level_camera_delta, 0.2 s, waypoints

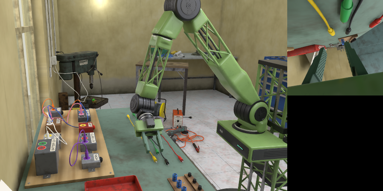R 55 479 915, 22 50 -84, 97 0 25, 44. Base. Camera 1374, 1 27 96, 100 -2 0

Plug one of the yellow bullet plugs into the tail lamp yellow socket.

R500503500500500500500 B500500500
